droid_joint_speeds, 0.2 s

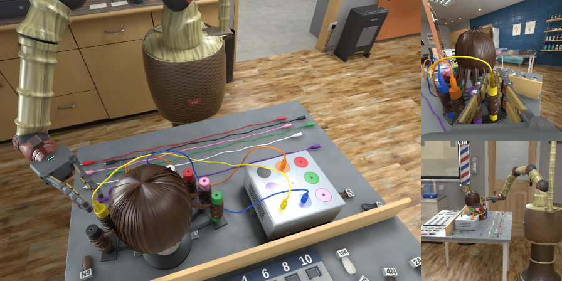R joints 49 50 36 61 91 87 33, 682 -334 165, 79 61 -4, 62 -79 1, 22. Torso joints 231. Base. Camera 1037 -115 674, -66 14 -74, 23 97 -2

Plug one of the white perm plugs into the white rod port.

[0.12, -0.26, -0.11, 0.09, -0.51, -0.08, 0.26, 0.83, 0.000, 0.000, 0.000, 0.00]
